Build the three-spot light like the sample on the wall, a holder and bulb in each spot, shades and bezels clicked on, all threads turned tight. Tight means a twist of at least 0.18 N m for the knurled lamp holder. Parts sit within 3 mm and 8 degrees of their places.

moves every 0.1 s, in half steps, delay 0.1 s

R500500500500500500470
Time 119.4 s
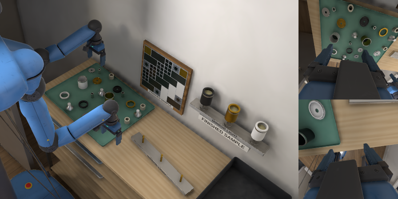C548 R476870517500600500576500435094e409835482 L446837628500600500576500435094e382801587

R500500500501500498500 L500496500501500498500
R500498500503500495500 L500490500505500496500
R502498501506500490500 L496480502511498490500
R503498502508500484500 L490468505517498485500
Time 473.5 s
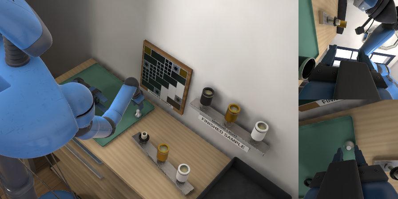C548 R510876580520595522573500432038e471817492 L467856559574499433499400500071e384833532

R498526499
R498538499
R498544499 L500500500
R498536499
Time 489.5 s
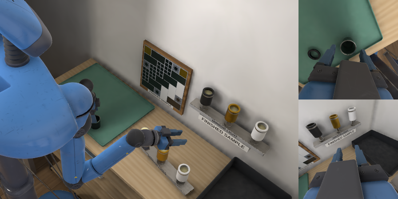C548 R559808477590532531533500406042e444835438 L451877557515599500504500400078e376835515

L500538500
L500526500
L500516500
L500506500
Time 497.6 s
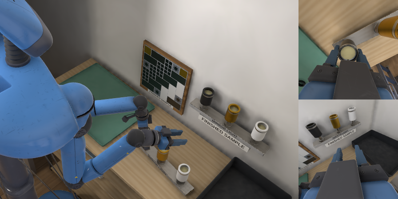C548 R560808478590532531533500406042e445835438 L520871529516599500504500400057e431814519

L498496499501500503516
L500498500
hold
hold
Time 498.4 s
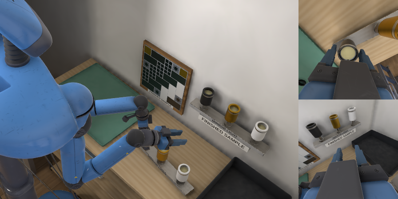C548 R559808477590532531533500406042e444835438 L520870529515599501504500400073e432813519

hold
hold
L497500501
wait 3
L500488500
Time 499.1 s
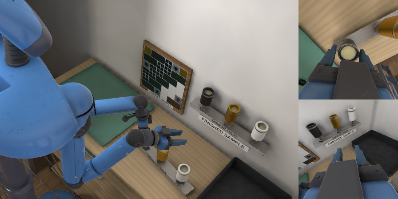C548 R559808477590532531533500406042e444835438 L520870529515599501504500400073e431814519

L498472499
L496454502
L490444505500498500500
L475452517499496502500
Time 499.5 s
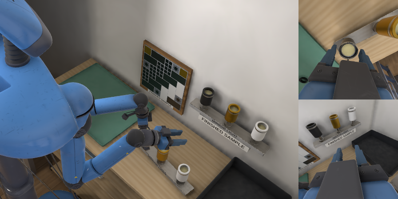C548 R559808477590532531533500406042e444835438 L519865529515599501504500400073e431814520

L456472531501496503500
L435496546500496504500
L421512556500494504506
L414522559500494504500
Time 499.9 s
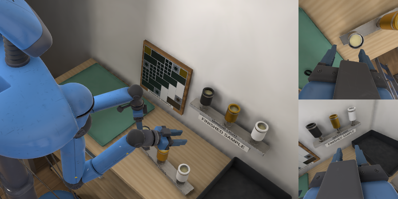C548 R559808477590532531533500406042e444835438 L510858536513599501507500400073e426818522

L414526559500494504500
L414528559500492504500
L414528559500492504500
L414526559500494504500
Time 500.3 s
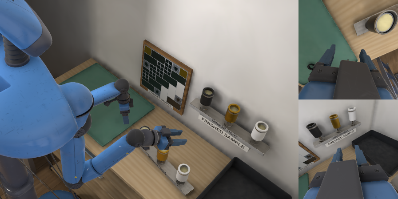C548 R559808478590532531533500406042e444835438 L491863549511599501512500401079e412826525

L414526559500494504500
L414528559500492504500
L414528559500492504500
L414526559500494504500
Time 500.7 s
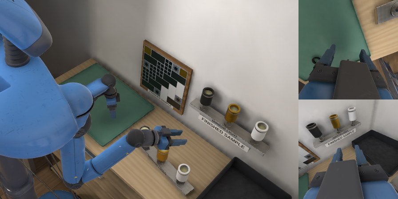C548 R559808477590532531533500406042e444835438 L473869562508600501518499402079e399830526

L414526559501494506500
L414528559501492506500
L414526559500492504500
L413526561500494504500
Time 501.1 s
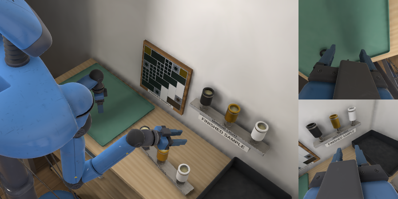C548 R559808477590532531533500406042e444835438 L454875576505600501523500403079e390833527

L414526559501494506500
L420524554501494506500
L431520548500494504500
L451516535
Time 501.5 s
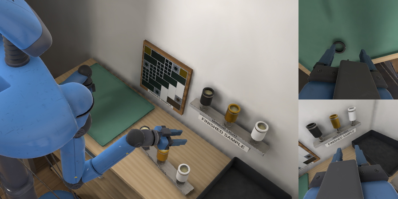C548 R559808478590532531533500406042e444835438 L435881589501600500527500404079e384834527

L470510521501498503500
L487504509502498501500
hold
hold
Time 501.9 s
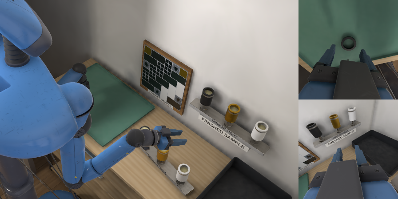C548 R559808478590532531533500406042e444835438 L428884594500600500530500404079e383834528

L500498500
hold
hold
L502498501
hold
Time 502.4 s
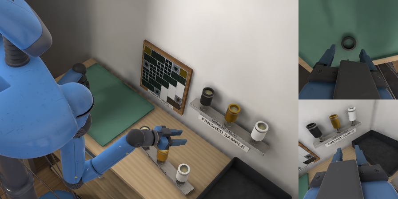C548 R559808477590532531533500406042e444835438 L428883594500600500530500405079e383834528

hold
hold
L501514498
L503528499
L503538499
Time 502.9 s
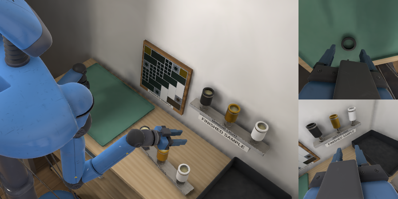C548 R559808477590532531533500406042e444835438 L428884594500600500530500405079e383834528

L503542499
L501534498
L500522500
L500510500
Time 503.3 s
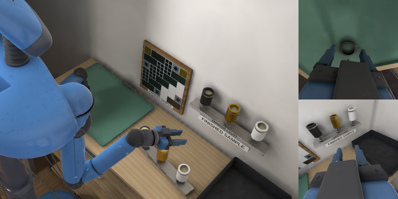C548 R559808478590532531533500406042e444835438 L429893594500600500530500405079e383834528

hold
hold
L500500500500500500466
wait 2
L500498500
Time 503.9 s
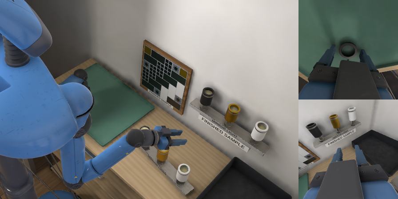C548 R559808477590532531533500406042e444835438 L429894594500600500530500405079e383834528

hold
hold
hold
hold
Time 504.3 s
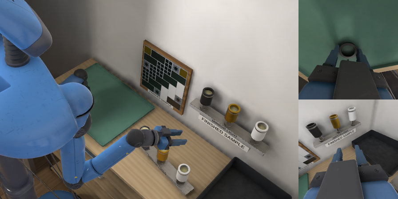C548 R559808477590532531533500406042e444835438 L429894594500600500530500405057e383834528

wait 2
L501486498
L506472494
L524462482
L544458469
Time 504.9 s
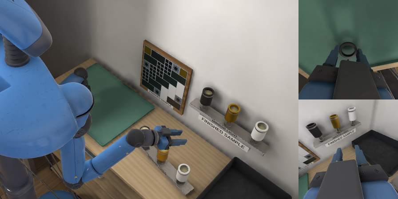C548 R559808478590532531533500406042e444835438 L430890593500600500530500405057e383834528

L567458455
L581464445
L587466439
L587468439
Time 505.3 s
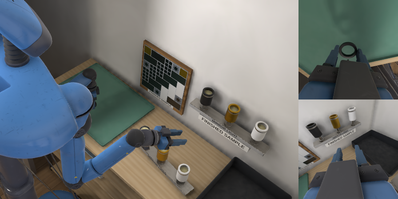C548 R559808477590532531533500406042e444835438 L445882582500600501530501405057e387833527

L587468439
L587468439
L586468441
L587466439
